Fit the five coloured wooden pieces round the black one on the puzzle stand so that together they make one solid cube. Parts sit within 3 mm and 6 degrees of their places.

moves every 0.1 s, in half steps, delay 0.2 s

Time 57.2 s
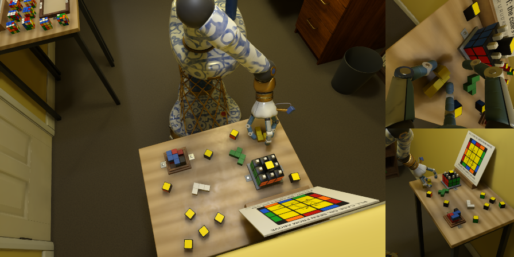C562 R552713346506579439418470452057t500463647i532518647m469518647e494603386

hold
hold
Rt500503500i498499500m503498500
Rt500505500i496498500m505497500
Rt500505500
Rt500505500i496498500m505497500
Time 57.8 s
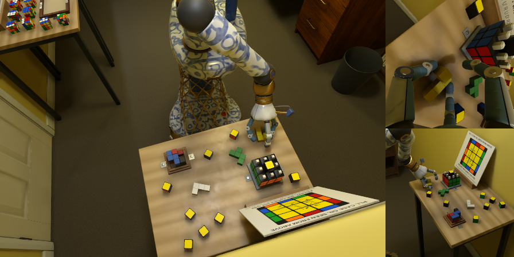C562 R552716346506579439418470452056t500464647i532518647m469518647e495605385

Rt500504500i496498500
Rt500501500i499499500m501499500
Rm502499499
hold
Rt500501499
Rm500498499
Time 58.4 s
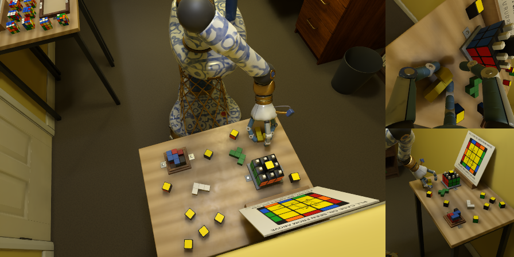C562 R552716346506579439418470452045t500469647i527515647m474516647e495605385

hold
R500498500m500498500
R500490500
R500482500e492488507
R500470500504500500500e488478517
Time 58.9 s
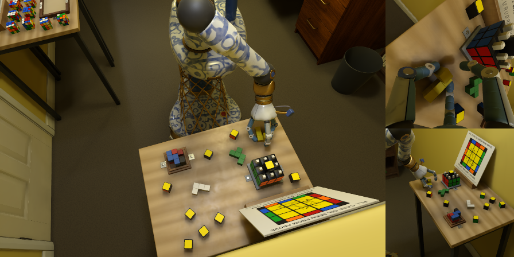C562 R552716346506579439418470452046t500469646i527515647m473515646e495605385

R499460497509500500500m502499499e489466526
R500452496513500501500e490456533
R500450496514500502500e490458533
R501456498514500502500
R501466498511500500500
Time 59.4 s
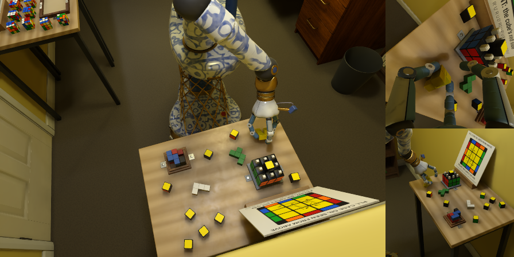C562 R552707345506582443418472451046t500469646i527515647m474515646e492598390

R500482500507500499500
hold
R500500500
hold
R500496500t500503499i498499499m502497499
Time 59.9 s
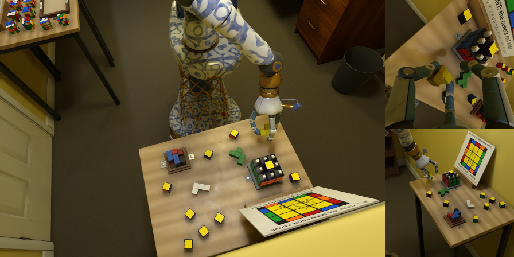C562 R552700345506587450418476449046t500469646i527515647m474516646e490592394

R494484499497500501500t500504499i496498499m504496499
R484470497496500500500
R462460492491498500500
R439454486487496499500t500504499
R419458481483494499500e451460557
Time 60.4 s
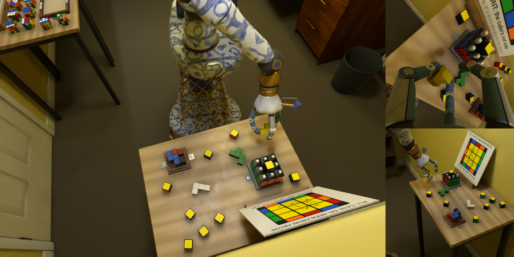C562 R551697345505586449418475449043t500470646i524514646m474515646e489590397

R404464479481494498500e444466556
R397472476481494498500e441476553
R394478477481494498500e435486548
R394484477481494498500e425502541
R392488476479494497500e411516537
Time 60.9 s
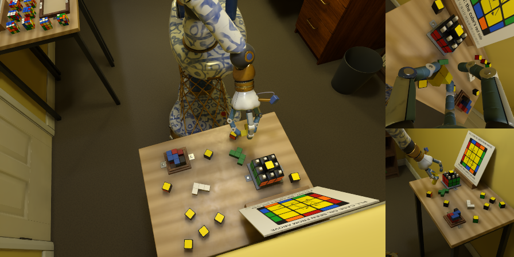C562 R530687339509577438420469449042t500470646i523513646m474515646e477581410

R392492476479494497500e399530534
R392494476479494497500e390542536
R392496476479496497500e387556542
R391500475479496497500e387568548
R392506476479494497500
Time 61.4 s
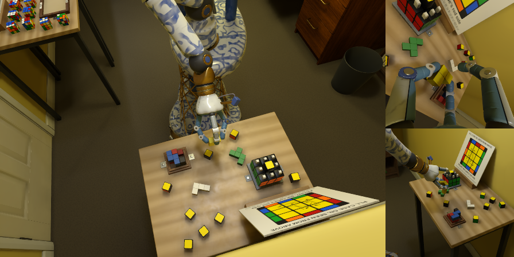C562 R503684332515565426422462451042t500470646i523513646m474515646e453585420

R395512475480494495500m504495498
R407518478482494496500
R420522482486496498500
R446524489490498498500
R470524493495498498500
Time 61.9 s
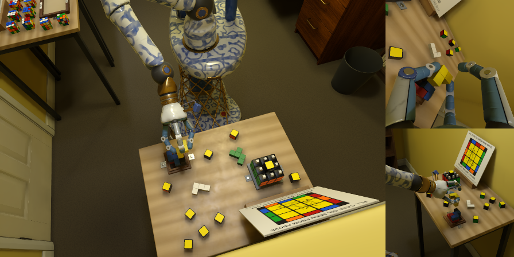C562 R476685325521551417422457454041t500470646i523513646m475515646e426606433

R488516497
hold
hold
hold
hold
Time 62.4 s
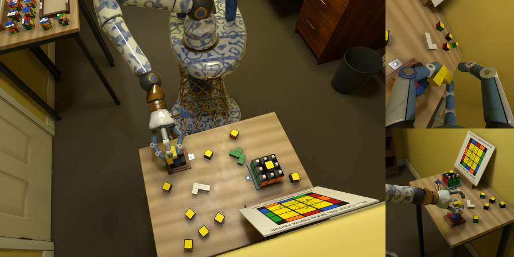C562 R468690323523546415423456455041t500470646i523513646m475515646e419617437

R500504496498500499500
R499510493497500497500
R500512496
R501508498m503495499
R500506500
R500508500
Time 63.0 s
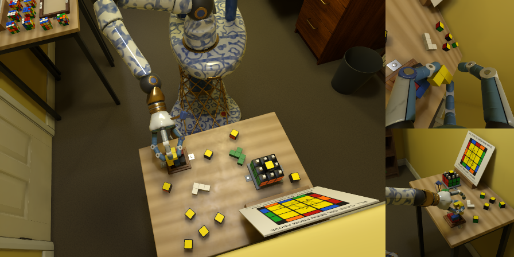C562 R468691322524545414422456455041t500470646i523513646m475515646e418620436

R500510500
R500514500
R500516500
R500516500
R500512500
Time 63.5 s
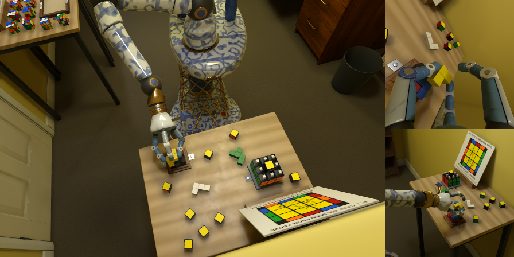C562 R468694322524545414422456455042t500470646i523513646m474515647e417623436

R500508500
R500506500
R500508500
R501510503503500497500
R502512505506500496500
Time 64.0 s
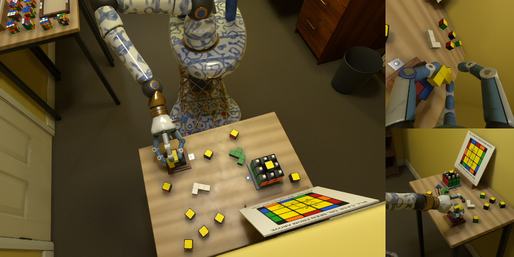C562 R468697322524545414422456455042t500470646i523513646m474515647e417626435

hold
hold
R502500501
hold
hold
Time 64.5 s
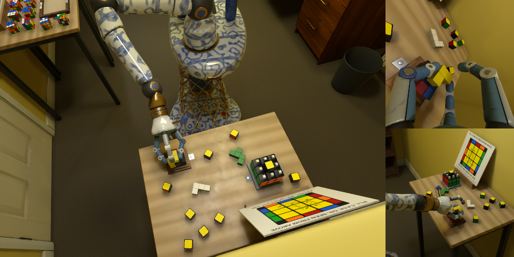C562 R468699323525547415421459454042t500470646i523513646m474515647e417626435

hold
R500502500503500499500
R500506500504500500500
R500508500504500500500
R500508500504500502500
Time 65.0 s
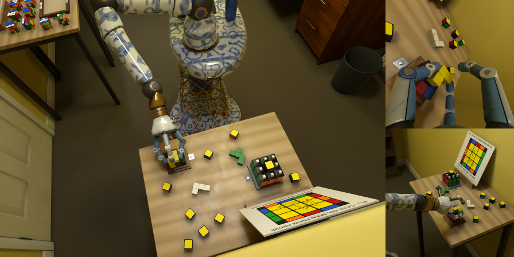C562 R468700323525548416421459454042t500470646i523513646m474515647e417626434

R502506501501502503500
R502504501497502503500
R502506501497500503500
R499506502
hold
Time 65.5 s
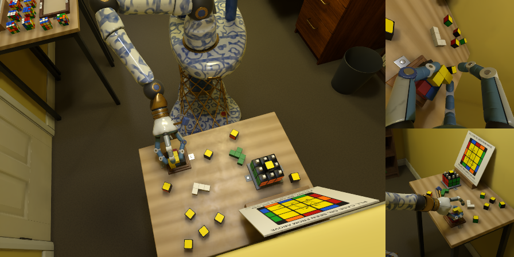C562 R468701323523548416422458454042t500470646i523513646m475515647e417625433

hold
R500500500
hold
Rt500502500m502496499
Rt500501500m501499500
Rt500499500i501500500m499500500
Ri501501500m499501500
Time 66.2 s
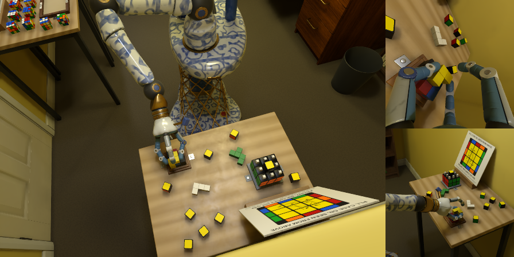C562 R468702323523548416422458454042t500470646i523513646m474515647e417626433

Rt500498500i502501500m498501500
Rt500498500i503502500m497501500
Rt500497500i503502500m497501500
Ri504502500m497501500
Ri504502501
hold
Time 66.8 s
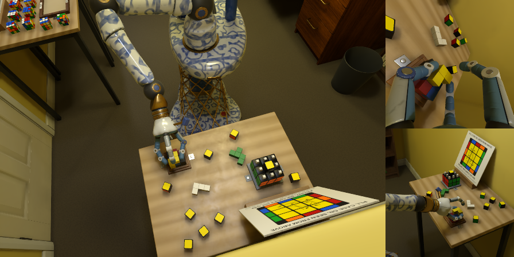C562 R468702323523548416422458454049t500466647i526515646m471517647e417626433

hold
Ri501501500
R500498500
R501494503t500499500
R499488506
R497478512
R496472514
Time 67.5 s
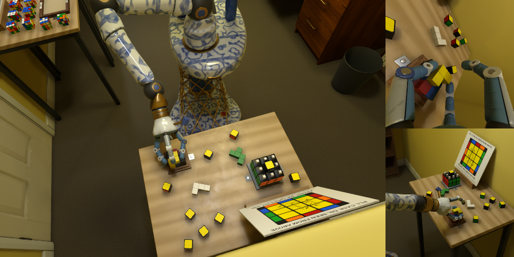C562 R469701324523548416422458454054t500465647i530517646m470518647e417626433

R496470514
R497472512
R498482505
R499492502
hold
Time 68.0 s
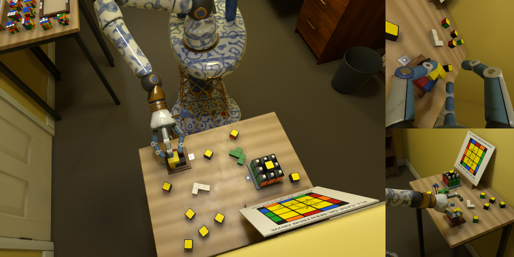C562 R467695327523549416422458454054t500465647i530518646m470518647e418619437

hold
R511486500503504499500t500495500i505503500m495503500
R526472501505508498500t500489500i510506500m490506500
R556466503512516499500t500488500i511506500m489506500e555420456
R578468506516524498500e582402434
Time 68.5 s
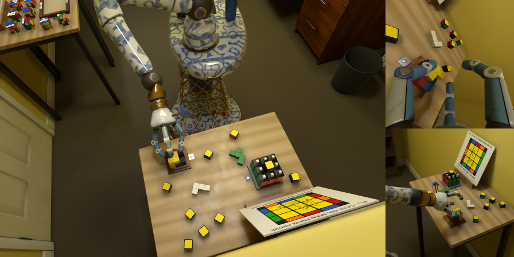C562 R469693327522549416421459455059t500462647i532519646m468519647e419617437

R595476508520530500500e605400418
R604484507520532500500e617416414
R607494506518532499500
R606500508515534500500
R606508508513534501500e607490412
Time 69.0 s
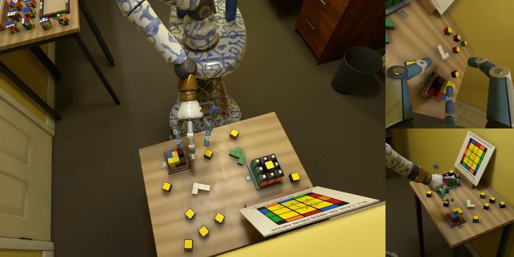C562 R490687329504562421412465469080t500452647i541524646m458524647e441595421

R606518508513534501500e601516407
R601532506510534502500e598538404
R595544503508532501500e597554405
R579558500507528503500e588566417
R559566500505522502500e575570431
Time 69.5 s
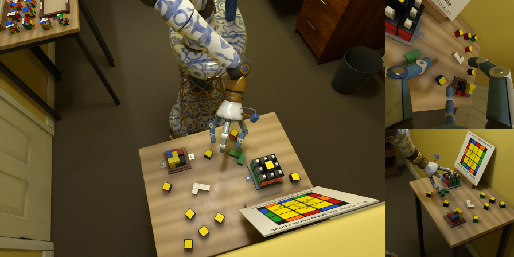C562 R516692331480569430406466493080t500452647i542524646m458524647e468594398

R534560498501512503500e547558453
R514546498
R503526499
hold
hold
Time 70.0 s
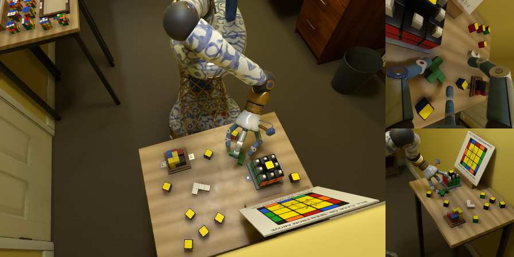C562 R526707331469570436407464505080t500452647i542524646m458524647e485609383

hold
R498508499501500498500
R497518497
R494526493503500499500
R495526491
R497522492
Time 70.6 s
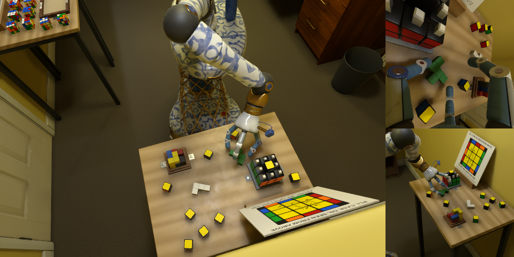C562 R526709331470571436407465505080t500452647i542524646m458524647e484611382

R498516495
hold
hold
hold
Rt500505500i496498500m504498500
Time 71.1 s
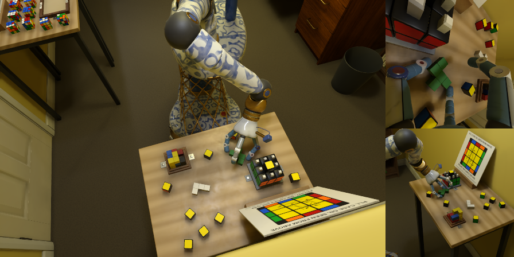C562 R525714329470571437407465505080t500452647i542524646m458524647e485614380

hold
Rt500505500i496498500m504498500
Rt500505500i496498500m505497500
Ri496498500
Ri496497499m505497499
Rt500503499i496497499m505497499
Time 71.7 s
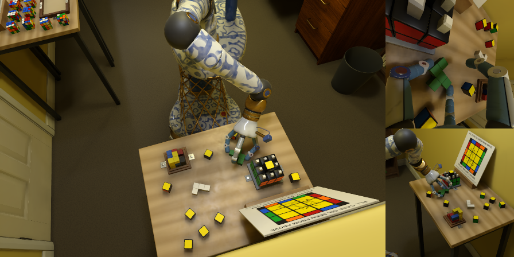C562 R525714329470571436407465505071t500457647i538522646m462522647e485614380

Rt500505499i495497499m506496499
hold
Rm504495499
Rt500505499
hold
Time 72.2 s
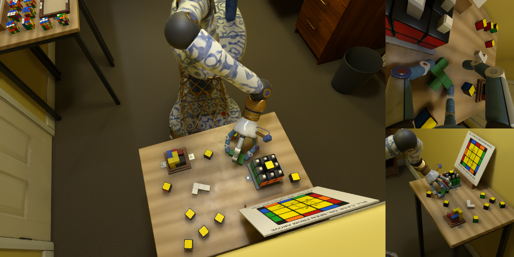C562 R525714329470571436407465505063t500459646i531518645m465522647e485614380

hold
R500494500
R500484500m503494499
R500474500
R499470502
R499470502e489482510
